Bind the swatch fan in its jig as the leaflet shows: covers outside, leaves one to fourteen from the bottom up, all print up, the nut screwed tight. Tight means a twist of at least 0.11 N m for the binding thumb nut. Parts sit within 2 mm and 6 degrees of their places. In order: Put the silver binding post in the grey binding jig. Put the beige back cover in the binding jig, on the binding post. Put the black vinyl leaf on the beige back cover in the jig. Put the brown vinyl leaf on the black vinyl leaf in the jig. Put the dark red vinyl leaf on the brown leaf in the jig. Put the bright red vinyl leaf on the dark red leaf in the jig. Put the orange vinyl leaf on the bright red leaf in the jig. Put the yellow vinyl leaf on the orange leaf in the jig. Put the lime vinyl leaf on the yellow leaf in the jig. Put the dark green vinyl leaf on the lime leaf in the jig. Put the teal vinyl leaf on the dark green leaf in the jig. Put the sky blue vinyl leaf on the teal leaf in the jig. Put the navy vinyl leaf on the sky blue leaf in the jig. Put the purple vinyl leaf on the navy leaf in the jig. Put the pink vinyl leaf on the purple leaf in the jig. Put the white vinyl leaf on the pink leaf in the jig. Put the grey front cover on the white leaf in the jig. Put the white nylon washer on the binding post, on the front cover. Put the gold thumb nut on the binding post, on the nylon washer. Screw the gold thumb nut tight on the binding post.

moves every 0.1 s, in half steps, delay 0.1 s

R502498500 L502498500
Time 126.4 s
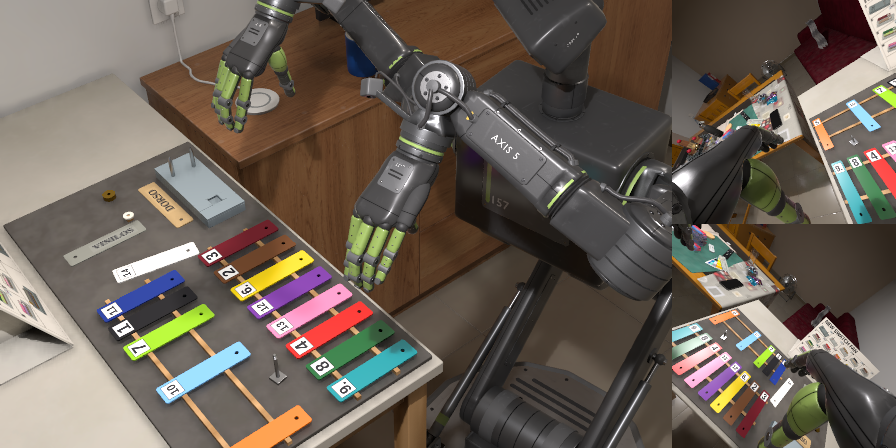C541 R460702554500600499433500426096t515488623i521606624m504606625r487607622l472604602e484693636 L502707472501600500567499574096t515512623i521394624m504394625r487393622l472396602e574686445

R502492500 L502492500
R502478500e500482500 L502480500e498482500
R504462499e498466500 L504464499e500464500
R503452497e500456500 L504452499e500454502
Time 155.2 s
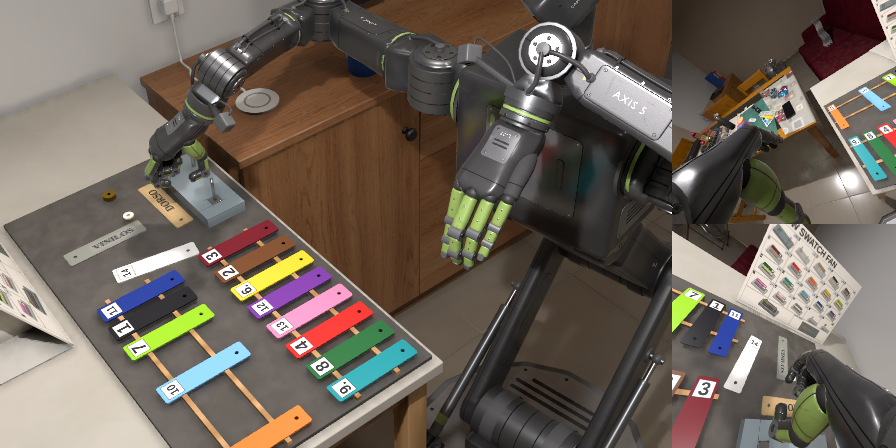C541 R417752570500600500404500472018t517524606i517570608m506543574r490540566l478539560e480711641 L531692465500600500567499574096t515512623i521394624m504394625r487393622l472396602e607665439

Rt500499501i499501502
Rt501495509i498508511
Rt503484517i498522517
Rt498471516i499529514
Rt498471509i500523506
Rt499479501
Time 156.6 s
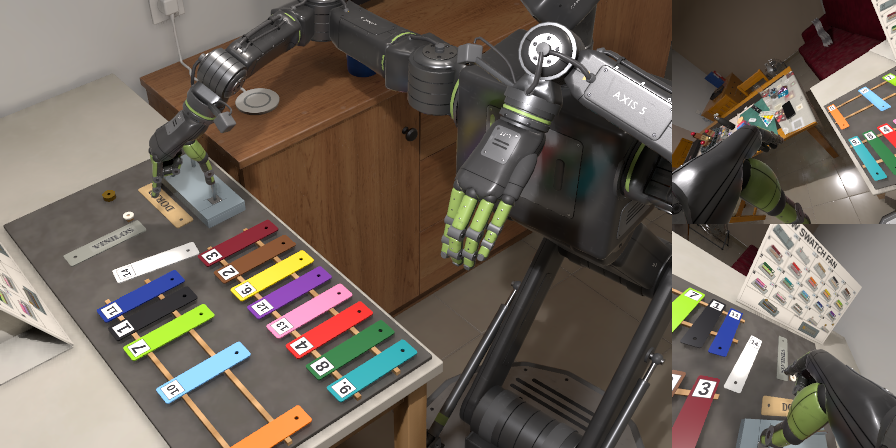C541 R417752570500600500404500472054t515499624i515593627m506543574r490540566l478539560e480711641 L531692465500600500567499574096t515512623i521394624m504394625r487393622l472396602e607665439

Rt500506500i500504498
Rt500507500i500509498
Rt500506500
Rt500506500
Rt500505500
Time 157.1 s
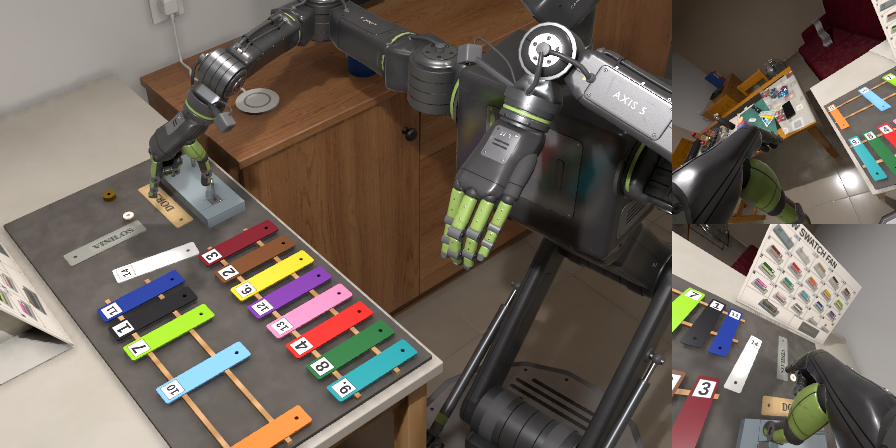C541 R417752570500600500404500472050t515507624i515600625m506543574r490540566l478539560e480711641 L531692465500600500567499574096t515512623i521394624m504394625r487393622l472396602e607665439

Rt500505500
Rt500505500
Rt500504500
Rt500503500
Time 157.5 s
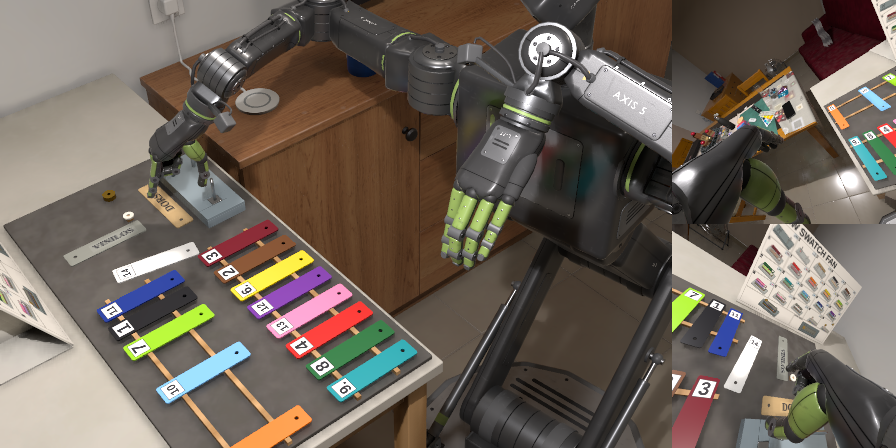C541 R417752570500600500404500472044t515513624i515601625m506543574r490540566l478539560e480711641 L531692465500600500567499574096t515512623i521394624m504394625r487393622l472396602e607665439

Rt500503500
Rt500503500
hold
Rt500498500i500499500
Rt500502500i500495501m500500498r500500498l501500499
Ri500497500m500501500r499500500l501500500
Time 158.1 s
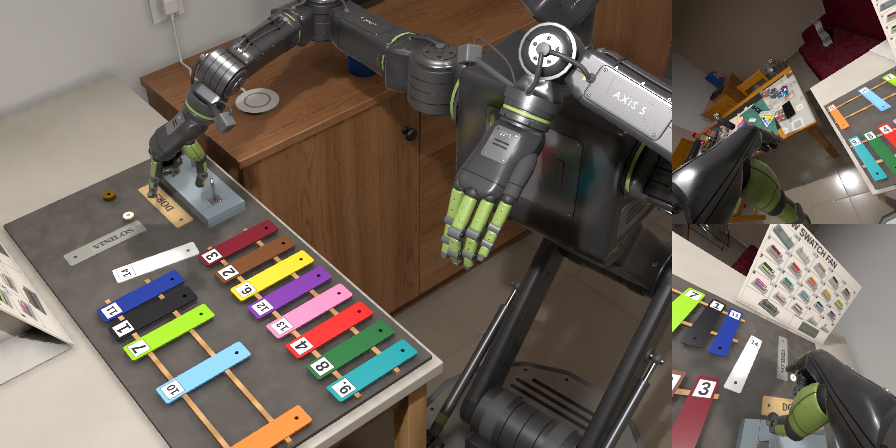C541 R417752570500600500404500472041t515515624i515599626m506543574r490540566l478539560e480711641 L531692465500600500567499574096t515512623i521394624m504394625r487393622l472396602e607665439

Rt500502500r499500500
Rt500502500i500504498m500500501r500500501
Ri500504498
Ri500504498
Rt500502500i500504498
Rt500501500i500505499
Rt500498500i500508498
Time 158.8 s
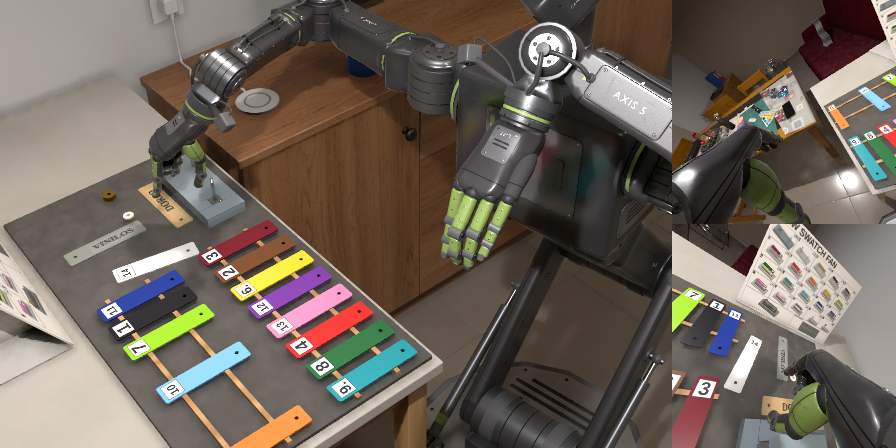C541 R417752570500600500404500472035t515519624i515594627m506544574r490540566l479539560e480711641 L531692465500600500567499574096t515512623i521394624m504394625r487393622l472396602e607665439

Rt500502500i500504498
Rt500502500i500501499
Rt500502500i500500499
Rt500502500
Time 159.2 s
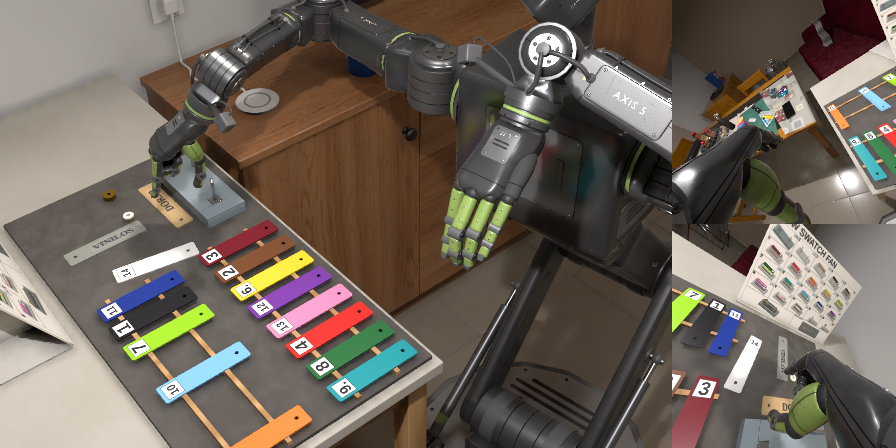C541 R417752570500600500404500472033t515520624i515593627m506544574r490540566l479539560e480711641 L531692465500600500567499574096t515512623i521394624m504394625r487393622l472396602e607665439

hold
Ri500509498
Rt500501500
Rt500501500
Rt500502500i500503499
Rt500500499i500498501
